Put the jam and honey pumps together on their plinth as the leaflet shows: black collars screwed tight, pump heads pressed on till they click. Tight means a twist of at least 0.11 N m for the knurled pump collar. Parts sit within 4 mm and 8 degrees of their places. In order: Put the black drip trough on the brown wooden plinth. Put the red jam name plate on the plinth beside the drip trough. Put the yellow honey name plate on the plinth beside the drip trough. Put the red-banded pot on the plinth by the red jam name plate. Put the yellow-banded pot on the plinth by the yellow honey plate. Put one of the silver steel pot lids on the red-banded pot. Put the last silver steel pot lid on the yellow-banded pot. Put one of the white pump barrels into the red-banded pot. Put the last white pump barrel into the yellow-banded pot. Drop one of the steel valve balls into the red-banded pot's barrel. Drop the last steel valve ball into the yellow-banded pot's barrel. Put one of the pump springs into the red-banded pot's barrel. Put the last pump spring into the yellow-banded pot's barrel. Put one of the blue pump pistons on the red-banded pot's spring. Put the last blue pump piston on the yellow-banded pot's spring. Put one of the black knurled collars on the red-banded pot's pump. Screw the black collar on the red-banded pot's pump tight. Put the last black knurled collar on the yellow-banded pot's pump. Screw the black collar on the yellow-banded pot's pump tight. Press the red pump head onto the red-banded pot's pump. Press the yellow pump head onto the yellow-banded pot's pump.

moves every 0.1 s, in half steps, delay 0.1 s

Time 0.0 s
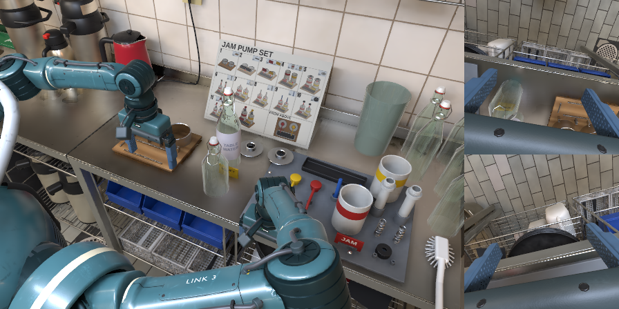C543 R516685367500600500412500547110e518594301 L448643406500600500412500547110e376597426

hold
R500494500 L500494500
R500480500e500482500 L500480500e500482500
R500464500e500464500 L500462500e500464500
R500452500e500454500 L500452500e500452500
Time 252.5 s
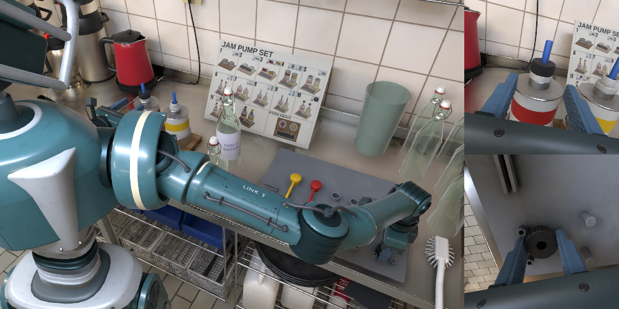C543 R596697379503600501536498593037e532622339 L415662493552501585585500448060e323673410

hold
hold
R500470500 L521500491500504500500
R497436503 L544500480500508500500
R483412516503492503500e493486478 L563500472500512500500
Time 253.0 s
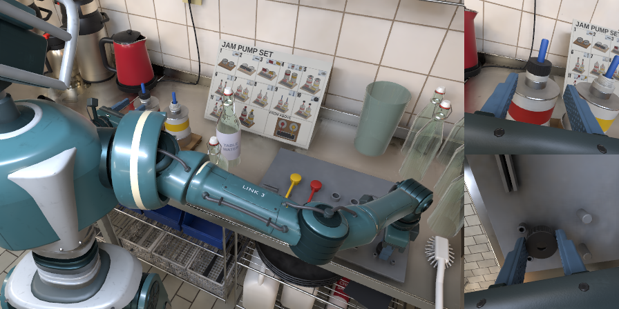C543 R595691379503600501536498593037e532620337 L420662491554501584584500446060e325673410

R464406536507484506500e491490477 L567500470500514500500
R439414561508472508500e494494484 L570500466500514500500
R418430579508462510500e494498490 L568500468500514500500
R405444590509454506500e499502498 L563502470500514500500
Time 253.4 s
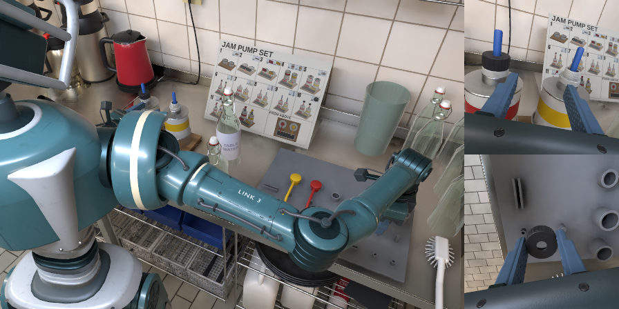C543 R584674390499600506519495598037e530619333 L434662485562501578578500438060e332674412

R401452591507448504500e503498505 L554502474500512500500
R400458588506444501500e509492515 L533500484
R404464585504444499500e511494521
R420472571504454499500
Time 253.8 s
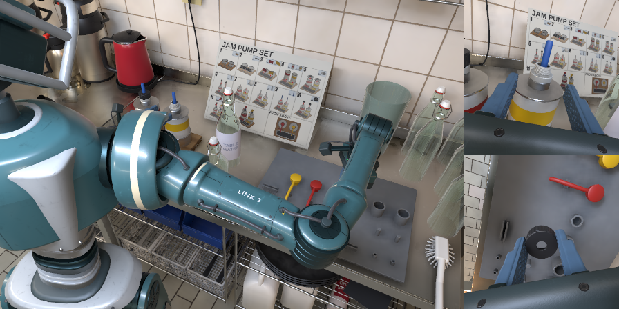C543 R563665408496600508481491598037e532618335 L442662481566500575575500434060e337674413

R436478556502462499500
R443482547502466499500
R438480548503466497500
R421472561505458497500
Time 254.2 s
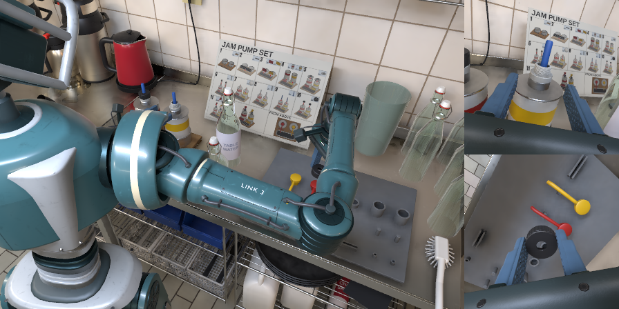C543 R550661418496600509456490589037e534616340 L442662481566500575575500434060e336674413

R402464570505450497500e518488550
R391460572505446497500e519488563
R388456567505448497500
R384452558505452497500
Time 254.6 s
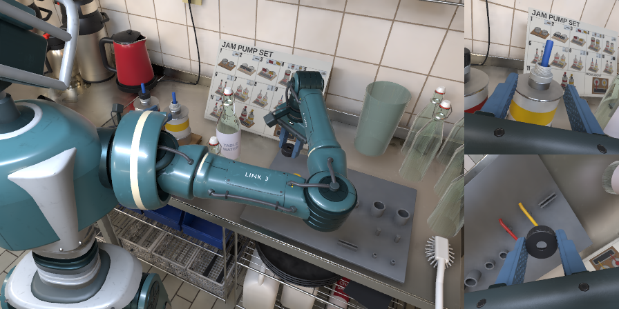C543 R528652432495599510426490567037e538612352 L441662481566501575575500434060e336674413

R384452551505454497500
R392454543505460497500
R405458534502466499500
R426468523502476499500
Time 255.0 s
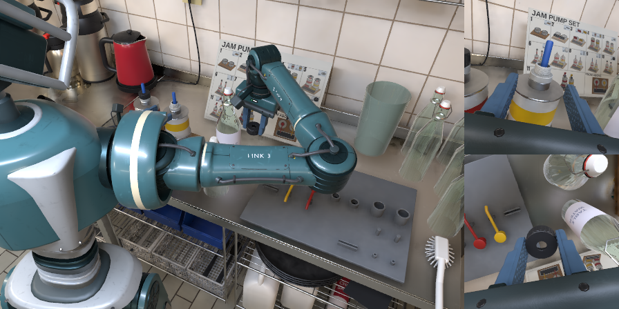C543 R505643441495599511410491542037e540605368 L441662481566500575575500434060e336674413

R442474516502482499500
R428472523502478499500
R404464536500468498500e484452587
R388464550501462496500
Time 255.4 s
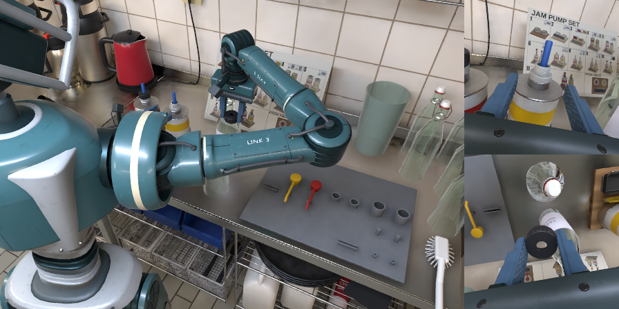C543 R489637446495599511403492525037e538599382 L442662481566501575575500434060e336674413

R388470561501458496500
R391486572499456496500
R403500581497458495500
R428510573497466497500
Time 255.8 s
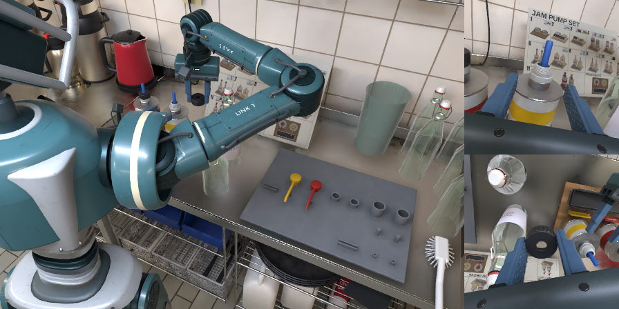C543 R466633460496600508400497494037e526589407 L441662481566500575575500434060e336674413

R454516559499474498500
R465520557499478498500
R465526565497476495500e446496559
R457532582498474493500
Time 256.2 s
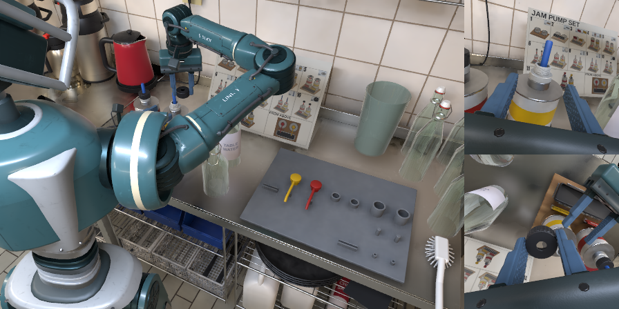C543 R457638473498600504403499476037e516588421 L442662481566500575575500434060e336674413

R451536589498472493500
R458536578499478496500
R470528563500488498500
R487516536
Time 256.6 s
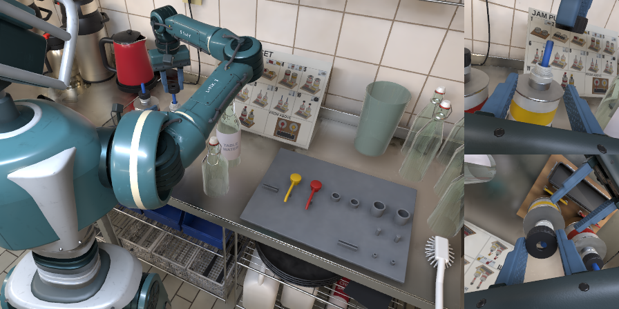C543 R447644489501600502408502461037e501591433 L441662481566501575575500434060e336674413

R497506514502498500500
hold
hold
R502510500 L511504513
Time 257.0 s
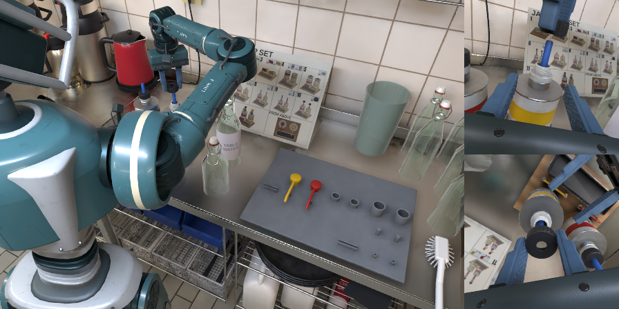C543 R447645490501600503408502460037e500591434 L441662481566500575575500434060e336674413

R503520503499500498500 L522508526
R503526503 L529508534
R501528502 L529508534500500498496
R500534500 L528508530
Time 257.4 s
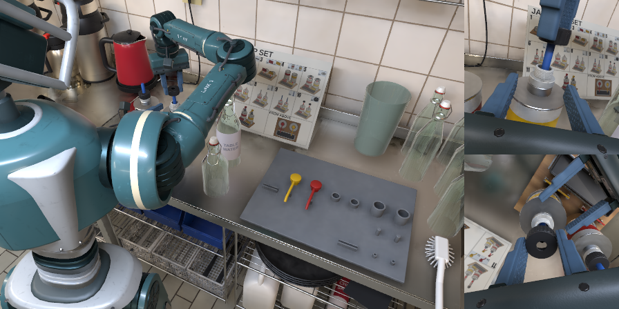C543 R447650491502600502408502460037e499594435 L447664487566500575575500434057e343674416

R500540500 L523508524500500500493
R500536500500502500500 L517508521
R498528501 L513508516
R498520500 L506506508
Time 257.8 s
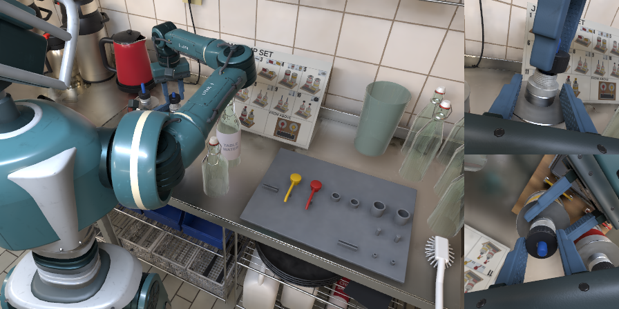C543 R447657491502600502408502461037e499597435 L451665492566500575575500434050e348673417

R500518500 L503502503
R500510500
hold
hold
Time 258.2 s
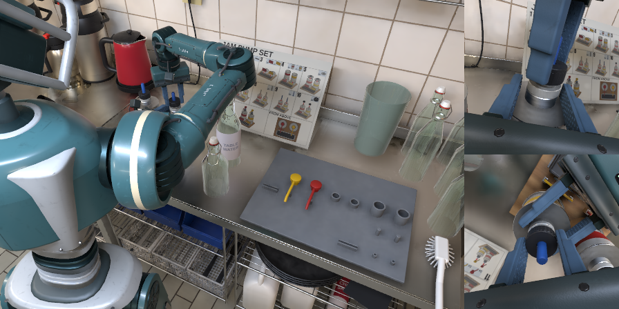C543 R447659491501600502408502461037e499598435 L451666492566500575575500434050e348673418

L500500500500500500460
L500500500500500500460
L500500500500500500460
L500500500500500500462
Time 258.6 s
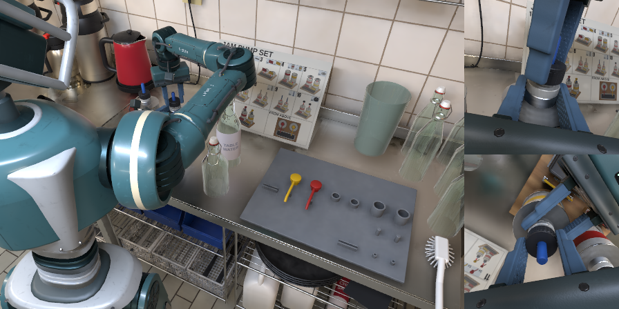C543 R447659491501600502408502461037e499598435 L451666492566500575575500434038e348673418

hold
hold
R502502499500546498500
R502502499500590498500e498490500
R502502499500612500500
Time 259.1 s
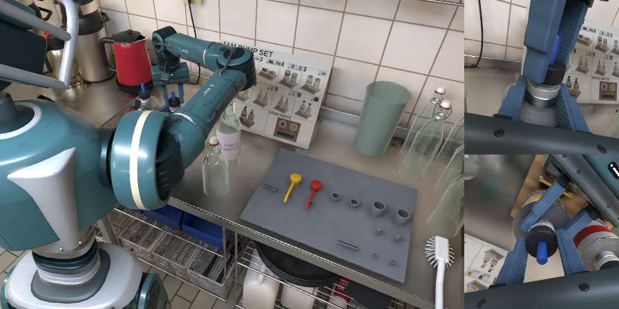C543 R447659491501600502400501491037e499597435 L451666492566500575575500434037e348673418

R502502499500614500500
R502502499500616500500
R502502499500614500500
R502502499500614500500e496488501
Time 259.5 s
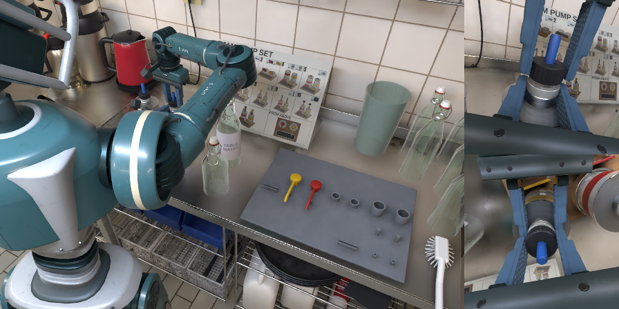C543 R447659491501600503425499566037e499596435 L451666492566500575575500434037e348673418

R500502500498616500500
R500502500498616500500
R500502500500614500500
R500502500500612500500
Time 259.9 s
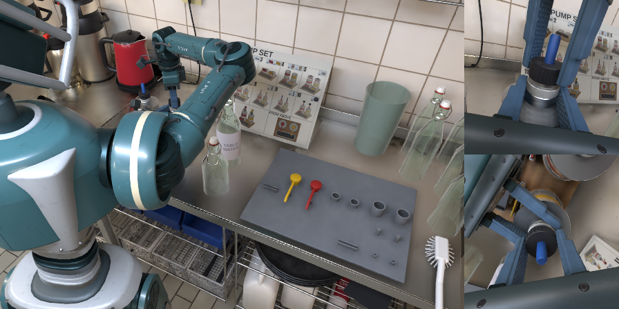C543 R447659491501600502498498600037e498594435 L451666492566500575575500434037e348673418

R500502500500614500500
R500502500502614500500
R500502500502614500500e496488501
R500502500500614500500
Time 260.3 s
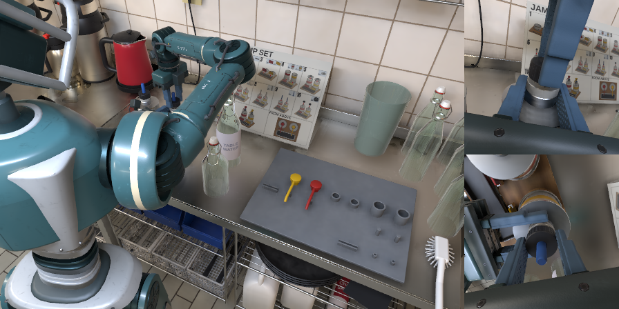C543 R447659491502600502572497569037e498593435 L451666492566500575575500434037e348673418

R500500502500614500500
R500500502502614500500
R500500502502612500500
R500500502502612500500e494482499
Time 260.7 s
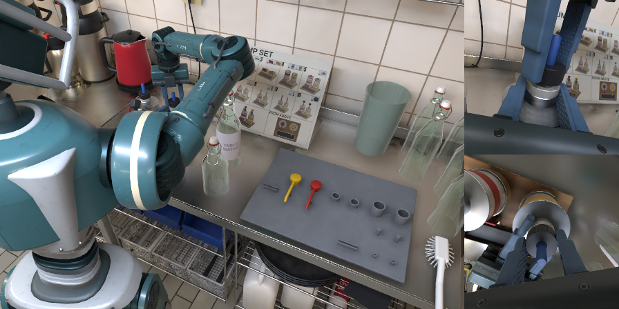C543 R447660491502600502600498495037e497591435 L451666492566500575575500434037e348673418

R500500502502614500500
R500500502502614500500
R500500502502614500500 L500500500
R500500502502614500500
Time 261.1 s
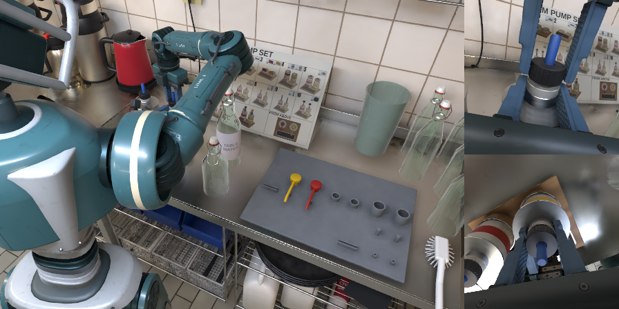C543 R447660491502600501564500423037e496588435 L451666492566500575575500434037e348673418

R500500502502614500500
R500500502502614500500
R500500502502606500510
R500500502502568500500
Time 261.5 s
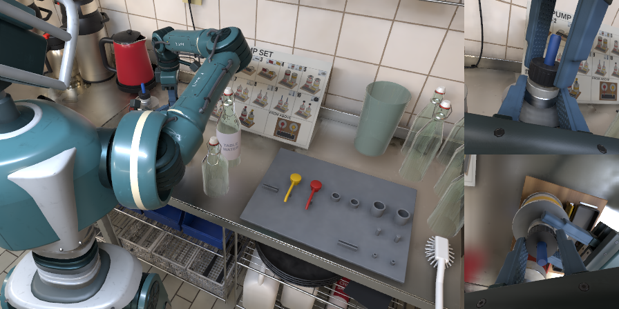C543 R447660491502600501489501401037e495586435 L451666492566500575575500434037e348673418

R500498502502526500500
hold
hold
hold
R500500500500454498500
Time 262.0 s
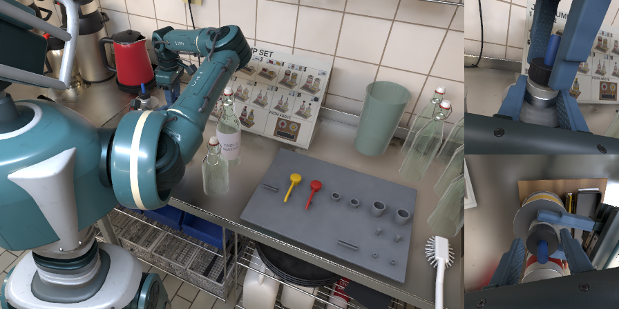C543 R447660491501600502478502403047e495585435 L451666492566500575575500434037e348673418

R500500498500408498500e504508501
R500500498498388500500
R500500500498388500500
R500500500500388500500
